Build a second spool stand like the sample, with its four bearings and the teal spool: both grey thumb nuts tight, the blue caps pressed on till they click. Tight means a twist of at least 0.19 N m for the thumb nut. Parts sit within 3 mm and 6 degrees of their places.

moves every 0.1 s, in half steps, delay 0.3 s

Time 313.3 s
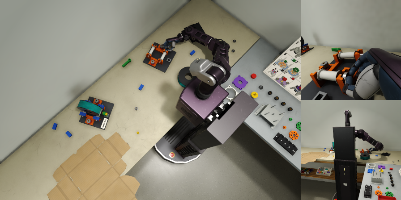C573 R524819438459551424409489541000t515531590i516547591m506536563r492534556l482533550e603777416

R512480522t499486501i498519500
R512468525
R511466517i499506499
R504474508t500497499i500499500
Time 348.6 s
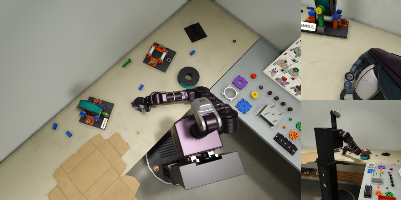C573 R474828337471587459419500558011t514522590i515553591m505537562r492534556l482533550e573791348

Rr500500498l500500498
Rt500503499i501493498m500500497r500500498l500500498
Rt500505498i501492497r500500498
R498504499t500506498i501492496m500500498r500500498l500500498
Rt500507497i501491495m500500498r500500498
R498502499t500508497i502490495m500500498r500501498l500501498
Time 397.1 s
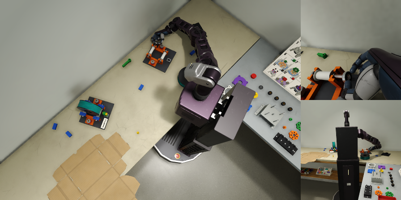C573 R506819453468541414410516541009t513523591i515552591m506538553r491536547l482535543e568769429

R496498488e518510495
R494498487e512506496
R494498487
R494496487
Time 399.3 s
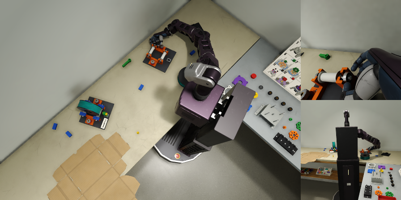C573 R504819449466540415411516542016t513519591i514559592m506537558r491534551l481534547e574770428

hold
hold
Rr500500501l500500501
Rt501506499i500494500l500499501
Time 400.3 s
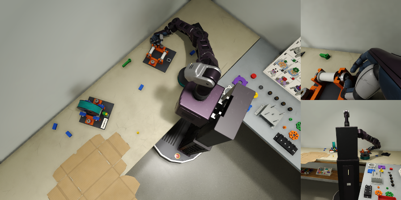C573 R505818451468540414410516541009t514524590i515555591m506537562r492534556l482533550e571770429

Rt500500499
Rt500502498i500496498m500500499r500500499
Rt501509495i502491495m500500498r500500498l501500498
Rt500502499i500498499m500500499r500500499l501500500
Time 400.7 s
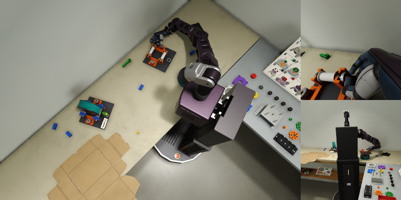C573 R505818451468540414410516541002t514529591i515550592m505537562r492534556l482533550e571770429

R499500494t501507497i501494497m500500499r500500498l500500498
R497500491t500498502i499505503m500500501r500500501l500500501
R496498488t500498502
R496498488499500502500
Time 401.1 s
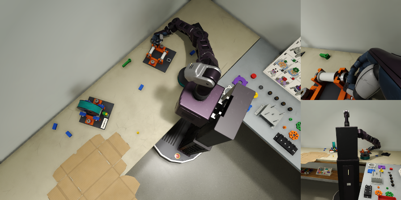C573 R505818451468540414410516541000t515533588i516544589m505537561r492534555l482533549e571770429

R496498488
R494500487t500499502
Rt500499501
R499498497
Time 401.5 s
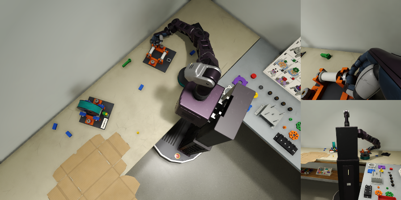C573 R504818449468539414410515541000t515531590i516548591m505537562r492534555l482533550e573770429

hold
Ri499501502
hold
hold
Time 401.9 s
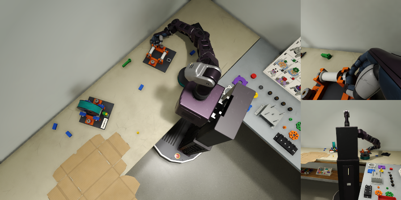C573 R504819449468539414410515541000t515531590i516548591m505537562r492534555l482533550e573770428

hold
R506490506t499493500i498509501
R511478517t499487500i497518500
R511468519
R507466514t499491500i499507499
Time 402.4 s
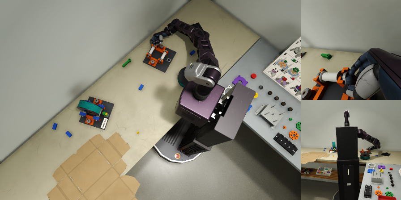C573 R504818449468539414410515541000t515530591i515548592m505537562r492534555l482533550e573770428

R506476506
Rt500498500
R499498497
hold
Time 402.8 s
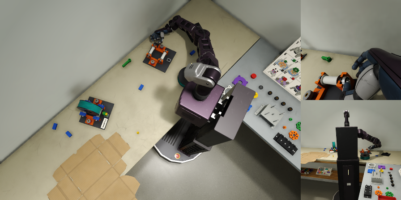C573 R506813453468539414410515541020t514518591i513564592m505537562r492534555l482533550e573767430

hold
R498512492t501512500i502488500
R494526487501500498500
R493530486i502488500
R493526488t500505500
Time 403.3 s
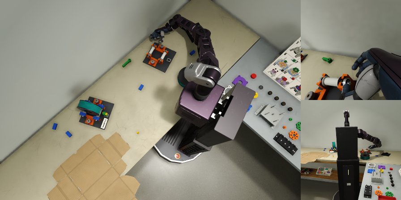C573 R506812453468539414410515540021t514516591i513563592m505537562r492534555l482533550e574767430

R497516493t500503500i500496500
Ri500499500
Rt500497498i500495497r500500499l500500499
Rt500499500i500500499r499500500l500499500
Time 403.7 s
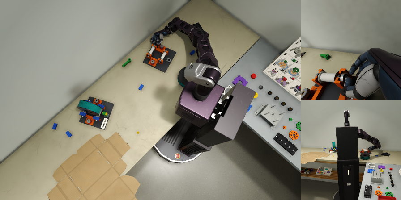C573 R505818451468540414410516541002t514529591i516549592m505537562r492534555l482533550e572770429

Rt501503498i501496498r500500499l500500499
R499498494t500503500i499502501r500500501l500500501
R498498492t501504498i501496499r500500499l501500500
R497498491t500500501i500502501r500500501l500500501
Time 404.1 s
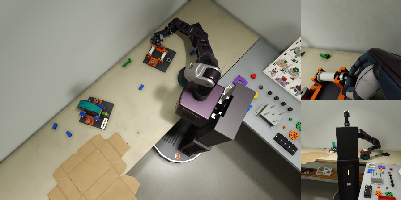C573 R505819451468540414410516541001t514528590i516547591m505537562r491534555l482533550e571770428

R495498489i500502501
R496498488
R496498488
R497498491
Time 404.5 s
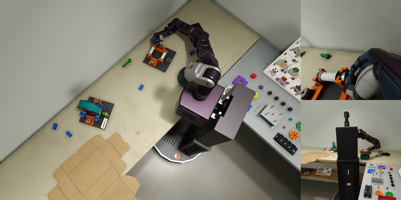C573 R504818450468540414410516541000t515531590i516546591m505537562r492533555l482533550e572770428

R499498497
Ri499501501
hold
hold
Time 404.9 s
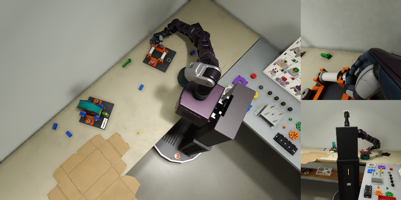C573 R504818449468540414410516541000t515531590i516548591m505537562r492533556l482533550e574770428

R499500497
hold
Rt500496500i499505501
R504490505t499487500i497517500
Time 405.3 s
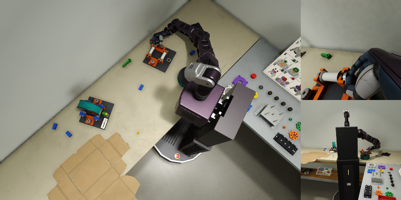C573 R504818449468540414410516541000t515530590i515548591m505537562r492533556l482533550e573770428

R509480515t499486500i497519499
R511470519i498512499
R509466515i500502500
R506474509i500497500
hold
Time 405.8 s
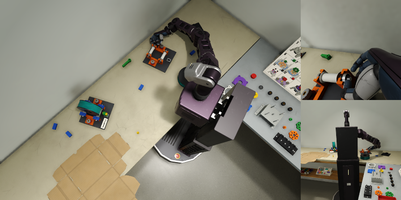C573 R505817450468540414410516541011t514524591i514558592m505537562r492533556l482533550e573769429

R501496498
hold
hold
R497512491t501509500i501491500
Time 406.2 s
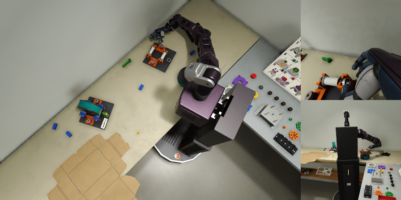C573 R506812453468540414410516540021t514516590i514563591m505537562r492533556l482533550e574767430

R494526484t501512500i502488500
R494532484i501488500
R494526487t500507500i500495500
R497516493t500504500i500496500
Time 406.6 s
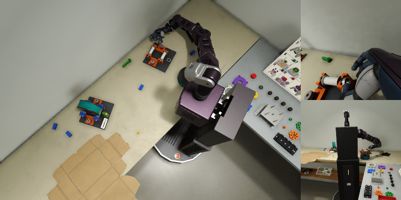C573 R506814452468540414410516541015t514520591i514559591m505537562r492533556l482533550e574767430

Rt500503500
Rt500496498i501495498r500500499l501500499
Rt500498500i500499500l501500500
Rt500502498i500496498l500500499
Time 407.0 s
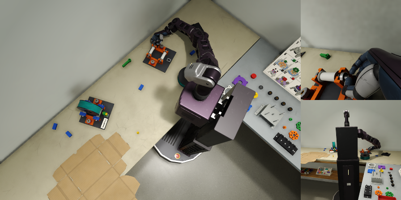C573 R505818451468540414410516541001t515529591i515550592m505537562r492533556l482533550e571771428

R499498494t500502501i500501501l500500501
R497498491t500499500i500500501l500500501
R495498489t501505498i501495498m500500499r500501499l500500499
R497498491t500501500i500501500m500500501r500500501l500500499
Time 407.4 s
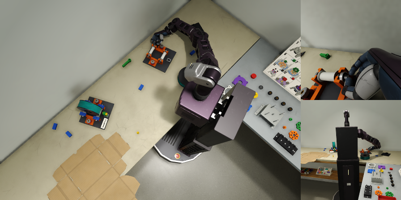C573 R505818451468540414410516540000t515529590i516546591m505537562r492533555l482533550e571771428

R495498489r500500501
R496498488i499505502m500500501r500500501l500500501
R496500488
hold
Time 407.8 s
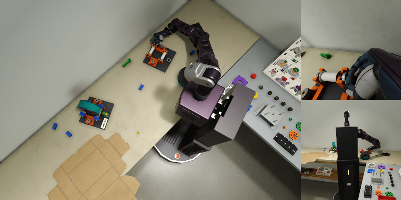C573 R504818449468540414410516541000t515531589i516544590m505536562r492534555l482533550e573771428

R499498497i499503503
R499500497t500500501
hold
hold
hold
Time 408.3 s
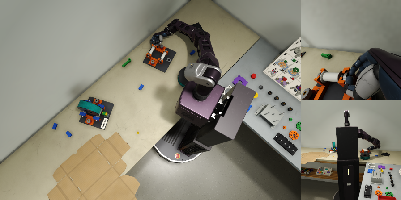C573 R504818449468540414410516541000t515531590i516547591m505537563r492534556l482533550e574770428

Ri499503502
R499500497t499495500i498509502
R504492508t499485499i497521501
R510482518500500500500t499484500i497523500
R509470523t499489501
R506466516t500497500i500501499
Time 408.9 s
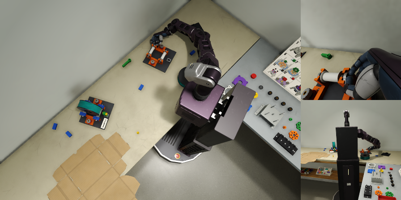C573 R504818449468540414410515541000t515531591i516547591m505537563r492534556l482533550e574770428

R506474506i501495500
Ri501493500
hold
hold
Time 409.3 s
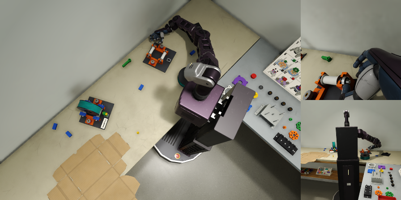C573 R506813452468540414410516540025t514516591i513569591m505537563r492534556l482533550e574768429

R497512493t501508500i501490500
R494526487i501488500
R494532484t500508500i501488500
R496526488t500507500i501495500
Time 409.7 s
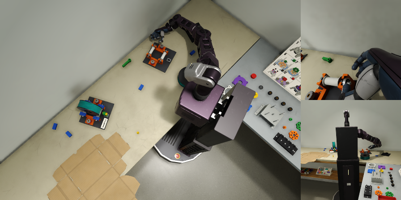C573 R506812453468540414410516540021t514516590i514562591m505537563r492534556l482533550e574767430

R497514493t500506500i501496500
Rt500506500i500498500
R499500497t500497499i501495498m500500499r500500499l501500499
Rt500499500i500499500m499500500r500500499l501500500
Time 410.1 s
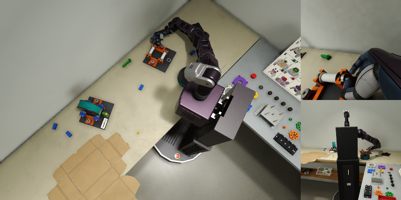C573 R505817451468539414410516540006t514525591i515550592m505536563r492534556l482533550e572771428

Rt500500499i500497499
R501498496t500502500i499501501r500500501
R498498492t500502499i500498499r500500501
R497498491t500502501i500502501
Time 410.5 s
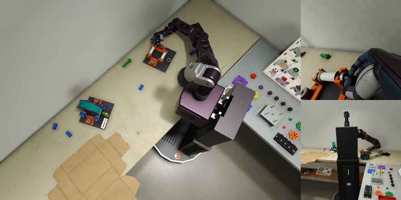C573 R505818451468539414410515540001t514528590i516547591m505536562r492534555l482533550e571771428

R495498489
R495498489
R496500488
R497500491
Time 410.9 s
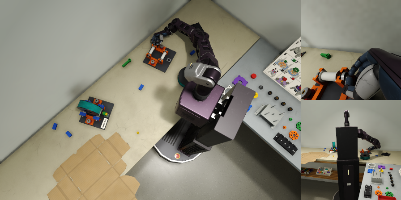C573 R505818450468539414410516540000t515529590i516546591m505536562r492534556l483533550e572771428

R499498497
hold
Ri499500500
hold
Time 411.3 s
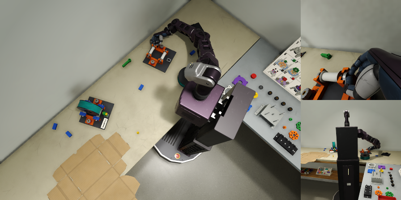C573 R504818449468540414410515541000t515531591i516548591m505536562r492534556l483533550e574771428

hold
hold
R507490507t500498499i499503500
R512478518t499486500i497516500
R511468519t499487499i498515500
